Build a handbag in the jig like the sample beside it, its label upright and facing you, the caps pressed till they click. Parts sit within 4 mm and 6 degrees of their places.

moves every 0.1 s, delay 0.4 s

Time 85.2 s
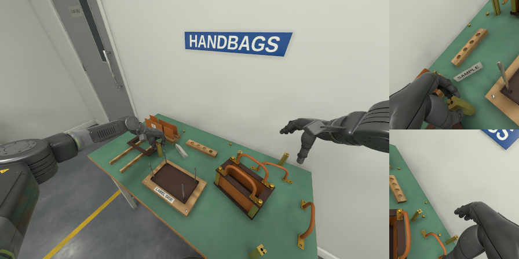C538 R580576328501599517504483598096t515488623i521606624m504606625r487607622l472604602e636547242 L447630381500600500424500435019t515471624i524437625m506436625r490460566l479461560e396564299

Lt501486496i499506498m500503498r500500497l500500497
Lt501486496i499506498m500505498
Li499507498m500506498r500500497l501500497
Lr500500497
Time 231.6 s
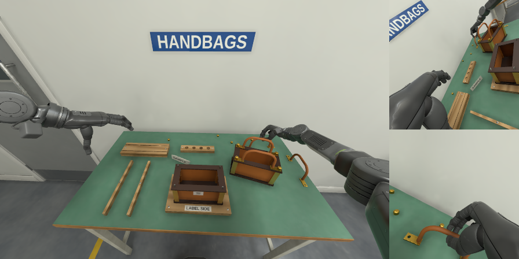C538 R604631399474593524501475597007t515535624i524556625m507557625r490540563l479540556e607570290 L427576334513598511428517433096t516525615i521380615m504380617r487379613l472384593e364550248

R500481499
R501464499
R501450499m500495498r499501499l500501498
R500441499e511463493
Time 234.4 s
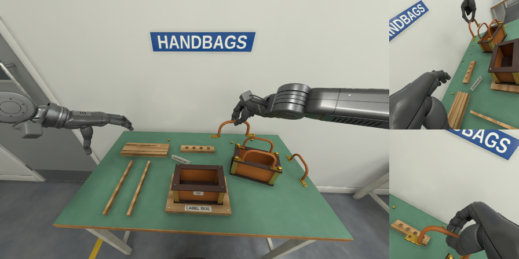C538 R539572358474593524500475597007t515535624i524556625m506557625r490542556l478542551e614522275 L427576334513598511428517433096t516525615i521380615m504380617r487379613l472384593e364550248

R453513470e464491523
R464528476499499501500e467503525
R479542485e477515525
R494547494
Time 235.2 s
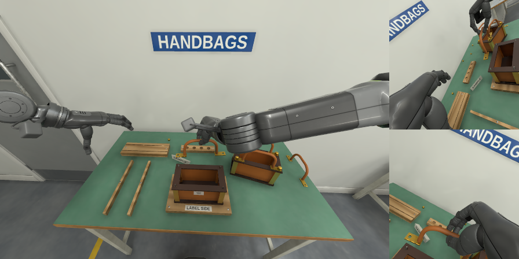C538 R505580337473593524499475597007t515535624i524556625m506557625r490542556l478542551e593515290 L427576334513598512428518433096t516525615i521380615m504380617r487379613l472384593e364550249

hold
hold
hold
hold
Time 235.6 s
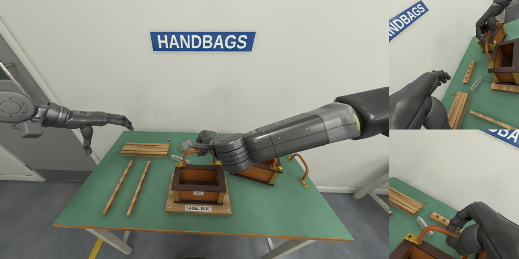C538 R504592336473593524499475597007t515535624i524556625m506557625r490542556l478542551e590523295 L427576334513598511428517433096t516525615i521380615m504380617r487379613l472384593e364550248

R502499500
hold
R502499500
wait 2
R501500500500502500500
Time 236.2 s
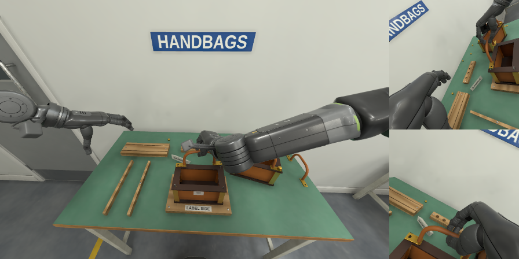C538 R504592336473593524499475597007t515535624i524556625m506557625r490542556l478542551e591523295 L427576334513598511428517433096t516525615i521380615m504380617r487379613l472384593e364550248

R501501500500503501500
R501501499500504501500
R501501499499504501500
R501500499499504501500
R501501500499504501500
R501503500500503500500
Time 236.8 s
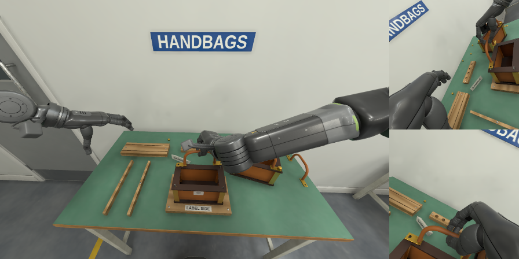C538 R504592336473593524500475597007t515535624i524556625m506557625r490542556l478542551e590523295 L427576334513598511428517433096t516525615i521380615m504380617r487379613l472384593e364550248

R501505499e495501503
R501505499e496500502
R502505499
hold
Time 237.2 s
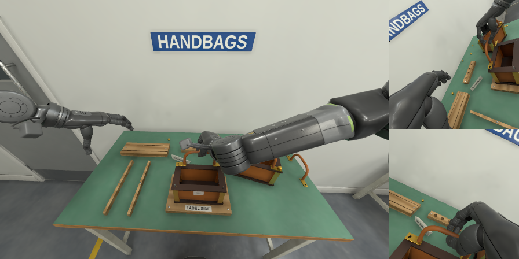C538 R505593336473593524507476597007t515535624i524556625m506557625r490542556l478542551e589524297 L427576334513598511428517433096t516525615i521380615m504380617r487379613l472384593e364550249

hold
hold
R501502499
R501505500t500508497i499496498m500496498r500501500
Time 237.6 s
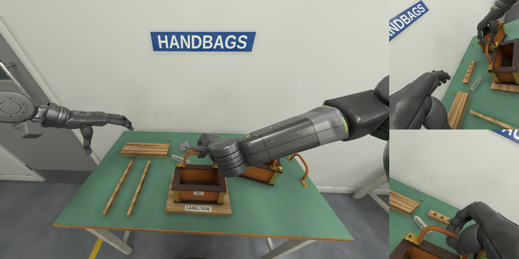C538 R505595336474593525507476597007t515535624i524556625m506557625r490542556l478542551e588524297 L427576334513598511428517433096t516525615i521380615m504380617r487379613l472384593e364550248

Rt500503499i500499499m500499499
Rt500499500i500501500m500501500r500499500
R501499499t500499500i500501500r500499500
Rt500498500i500502500m500502500
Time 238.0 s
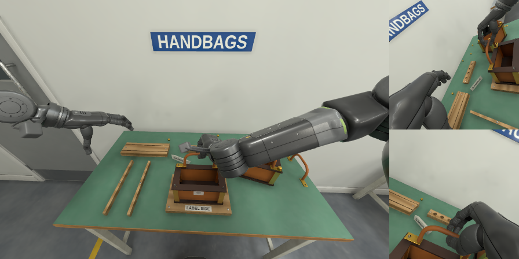C538 R505596336474593525507476597007t515535624i524556625m506557625r490542556l478542551e588525297 L427576334513598511428517433096t516525615i521380615m504380617r487379613l472384593e364550249

Rt500498500i500503500m500503500
Rt500495500i500507500m500506500r500500501l500499501
Rt500493500i500509500m500509500r500498503
Rr500499506l500499504
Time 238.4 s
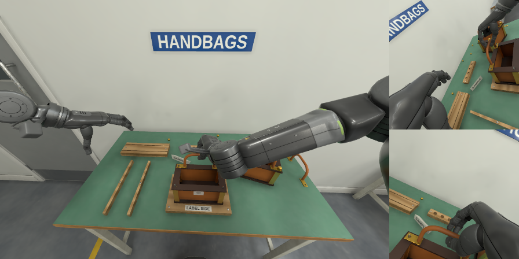C538 R505597336474593525507476597011t515533624i524558625m506558625r490542556l478542551e588525298 L427576334513598511428517433096t516525615i521380615m504380617r487379613l472384593e364550249

Ri500504500r500499504l501497505
Rr500500503l501499506
Rr500500502
Rr500500502l500500503
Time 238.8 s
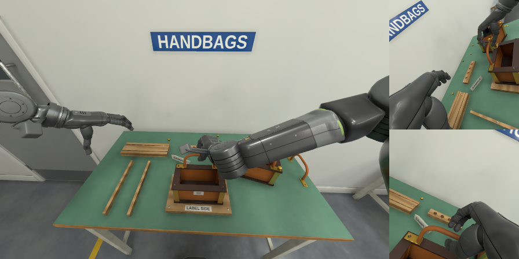C538 R505597336474593525507476597026t515526624i524567625m506567625r490540560l478541553e588525298 L427576334513598511428517433096t516525615i521380615m504380617r487379613l472384593e364550248

Rr500500502
Rr500500502
Rr500500502
hold
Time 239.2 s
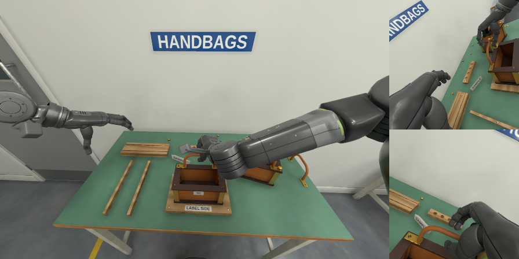C538 R505597336474593525507476597028t515525624i524568625m506568625r490540564l478539559e588525298 L427576334513598511428517433096t516525615i521380615m504380617r487379613l472384593e364550248

hold
R502486500
R505474500500501500500e506482489
R518471502499506500500e512480484
R532480503498511499500e516484483
R545490505498516498500e520492484
R553496507498519497500e521496485
